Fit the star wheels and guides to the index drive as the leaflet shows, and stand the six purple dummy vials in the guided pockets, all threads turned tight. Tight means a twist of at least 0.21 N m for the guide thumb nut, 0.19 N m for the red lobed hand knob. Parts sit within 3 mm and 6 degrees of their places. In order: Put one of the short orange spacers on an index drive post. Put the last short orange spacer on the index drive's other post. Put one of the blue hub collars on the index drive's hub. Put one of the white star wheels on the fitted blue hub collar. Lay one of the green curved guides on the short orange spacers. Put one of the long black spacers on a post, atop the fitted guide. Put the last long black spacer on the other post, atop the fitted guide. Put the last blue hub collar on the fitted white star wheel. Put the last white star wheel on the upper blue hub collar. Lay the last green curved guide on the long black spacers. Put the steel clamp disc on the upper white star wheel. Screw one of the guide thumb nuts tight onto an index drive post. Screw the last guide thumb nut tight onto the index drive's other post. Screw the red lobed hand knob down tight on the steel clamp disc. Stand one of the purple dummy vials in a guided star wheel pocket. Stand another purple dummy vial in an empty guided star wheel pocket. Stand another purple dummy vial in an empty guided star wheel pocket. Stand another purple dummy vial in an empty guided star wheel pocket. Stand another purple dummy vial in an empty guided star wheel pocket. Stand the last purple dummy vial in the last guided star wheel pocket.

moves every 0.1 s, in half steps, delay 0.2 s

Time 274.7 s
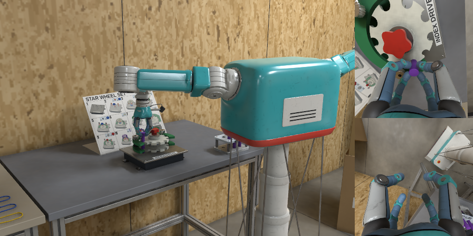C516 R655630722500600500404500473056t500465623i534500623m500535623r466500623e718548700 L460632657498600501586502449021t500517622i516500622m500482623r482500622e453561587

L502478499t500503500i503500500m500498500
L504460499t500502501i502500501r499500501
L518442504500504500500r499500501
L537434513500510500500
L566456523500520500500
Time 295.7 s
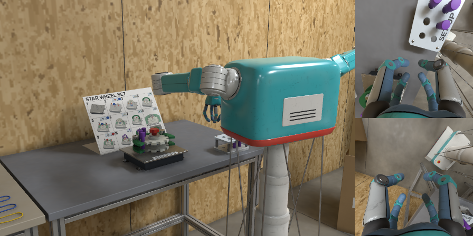C516 R655630722500600500404500473056t500465623i534500623m500535623r466500623e718548700 L547627695499600500599501512030t500521623i522500623m500478623r478500623e489576656

L588512518502512499500
L555520510
L519524503
L502518499
L501508498
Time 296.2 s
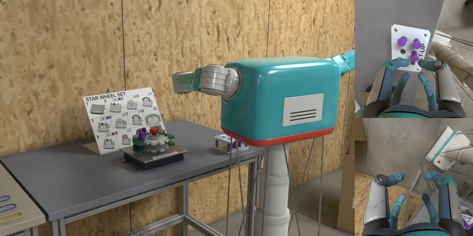C516 R655630723500600500404500473056t500465623i534500623m500535623r466500623e718548700 L568631700500600500600500504030t500521623i522500623m500478623r478500623e505578664

hold
hold
hold
hold
L500498500
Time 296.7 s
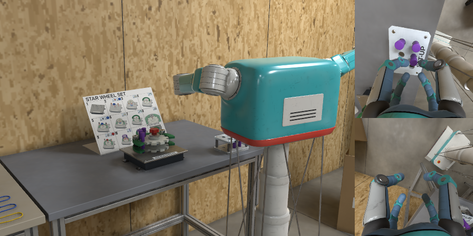C516 R655630722500600500404500473056t500465623i534500623m500535623r466500623e718548700 L568633700500600500600500504030t500521623i522500623m500478623r478500623e505579664

L500504500
L501514502
L501524502500502500500
L500528500
L501526498
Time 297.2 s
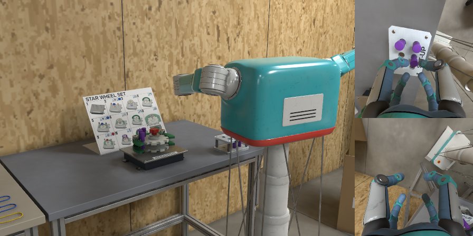C516 R655630722500600500404500473056t500465623i534500623m500535623r466500623e718548700 L568635700500600500600500504030t500521623i522500623m500478623r478500623e506580664

L501520498
L499514498t500496500i496500500m500504500r504500500
L500506500
Lt500496500i495500500m500504500r504500500
Lt500496500i495500500m500504500r505500500
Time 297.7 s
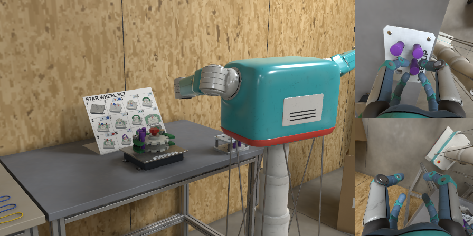C516 R655630722500600500404500473056t500465623i534500623m500535623r466500623e718548700 L568642700500600500600500503025t500519623i519500623m500480623r481500623e506583663

L501498498t500496500i495500500m500504500r505500500
Lt500495498i492500497m500507497r508500497
Lt500484491i477500486m500523486r523500486
L500488500t500477485i468500475m500532476r532500475
L500474500t500481487i471500479m500529480r529500479
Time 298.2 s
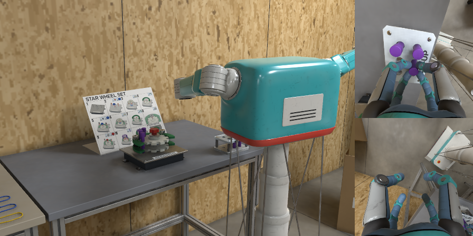C516 R655630722500600500404500473056t500465623i534500623m500535623r466500623e718548700 L568642700500600500600500503016t500514622i514500623m500485622r485500623e506583663

L500454500t500482488i474500481m500527481r527500480
L499434498t500483489i475500482m500526482r526500482
L499414498e496460507
L499400498m500527482e498456507
L478406496500492500500
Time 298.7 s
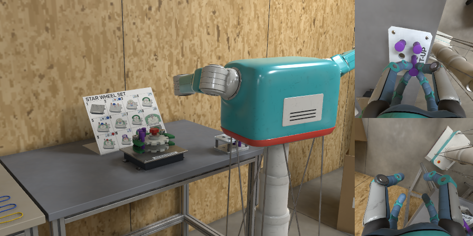C516 R655630722500600500404500473056t500465623i534500623m500535623r466500623e718548700 L568628700500600500600500503013t500512621i513500622m500485622r486500622e505576664

L444432490498478501500
L415460484498468501500
L400480482500462500500
L395492481500460500500
L395494479499460502500
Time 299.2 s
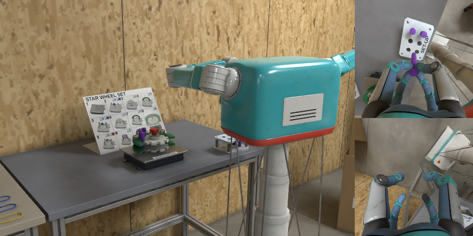C516 R655630723500600500404500473056t500465623i534500623m500535623r466500623e718548700 L555612698500600500598500520013t500512621i513500622m500485622r486500622e491569659

L395494479499462502500
L395494479500462500500
L395494479500460500500
L393494479500460500500
L395494481501460502500
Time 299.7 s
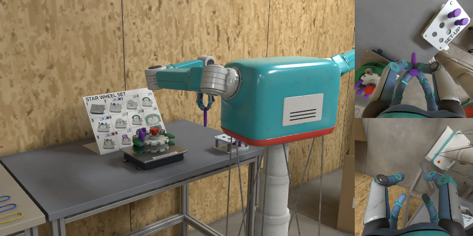C516 R655630723500600500404500473056t500465623i534500623m500535623r466500623e718548700 L525611692500600500583500555013t500512621i513500622m500485622r486500622e471568642

L395494481499460502500
L395494479498462501500
L395492479500462500500
L395494479501460502500
L395494479501460502500
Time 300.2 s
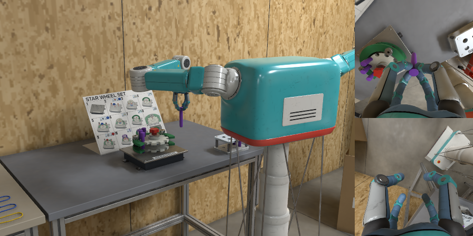C516 R655630723500600500404500473056t500465623i534500623m500535623r466500623e718548700 L494610687500600500554500584013t500512621i513500622m500485622r486500622e460566623

L397496480500462500500
L402498481500464500500i475499483m499527482
L425506485501472502500i475499483m499527482r527499482
L462518491501486502500
L491522496
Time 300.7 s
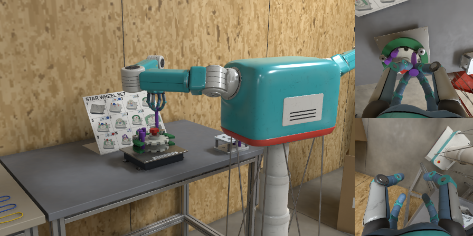C516 R655630722500600500404500473056t500465623i534500623m500535623r466500623e718548700 L469610682500600500525500597013t500512621i513500622m500485622r486500622e455564611

L500512500
L500504500500500500500
hold
Li475499483m499527481r527499481
hold
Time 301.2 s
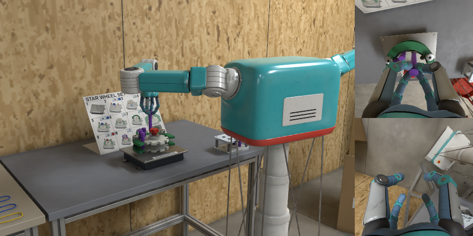C516 R655630722500600500404500473056t500465623i534500623m500535623r466500623e718548700 L466614682500600500522500598013t500512621i513500622m500485622r486500622e455566610

Lt500484490i475499484m499527482r527499482
Li475499483m499527481r527499481
Li475499483m499527481r527499481
L501504498i475499483m499527482r527499482
L503516495i475499483m499527482r527499482
L503528495i475499483m499527482r527499482
L501536498i475499483m499527482r527499482
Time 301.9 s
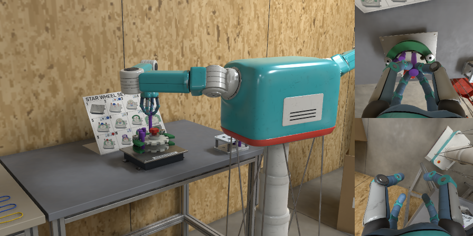C516 R655630723500600500404500473056t500465623i534500623m500535623r466500623e718548700 L466616682500600500522500598013t500512621i513500622m500485622r486500622e455566610

L502544499i475498484m499527482r526499482
L501552498i475498484m499527482r526498482
L501548498i475498484m499527482r526498482
L499536498i475498483m499527482r526498482
L499520498t500492495i487499492m499515492r515499492
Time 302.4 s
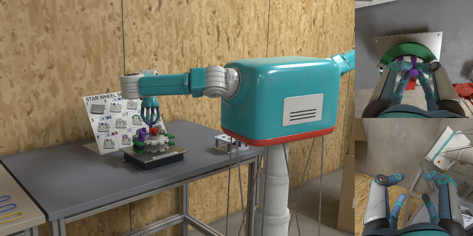C516 R655630722500600500404500473056t500465623i534500623m500535623r466500623e718548700 L466629681500600500522500598013t500512621i513500622m500485622r486500622e456572610

L500510500t500499500i499500500m500501500r501500500
Lt500501500i501500500m500499500r499500500
Lt500502500i502500500m500497500r498500500
L501500498t500502499i502500499r498500499
hold
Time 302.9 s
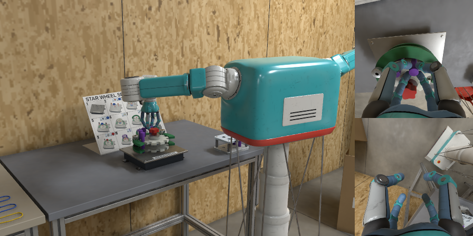C516 R655630722500600500404500473056t500465623i534500623m500535623r466500623e718548700 L466632682500600500522500598018t500515622i515500622m500483622r484500623e456574610

Lt500501500i501500500
L499486498t500501500i502500500r499500500
L499470498t500503501i503500501m500499500r498500501
L516458504t500503501i503500501m500498501r498500501
L543454513501498502500t500503501r498500501
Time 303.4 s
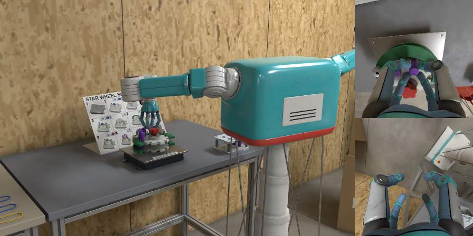C516 R655630722500600500404500473056t500465623i534500623m500535623r466500623e718548700 L466629681500600500522500598022t500517622i517500622m500482622r482500622e456572609

L568464521t500502501i502500501
L588484526
L597498530t500502500i502500500m500498500r498500500
L599502529499498498500t500502500i502500500
L601502531
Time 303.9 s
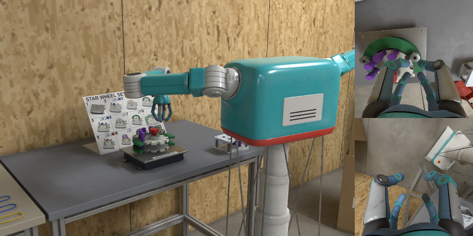C516 R655630722500600500404500473056t500465623i534500623m500535623r466500623e718548700 L485623687499600500521500598027t500520623i520500623m500480623r480500623e459572619

L601502529
L599502529500498500500
L599502529
L600502531
L601502529
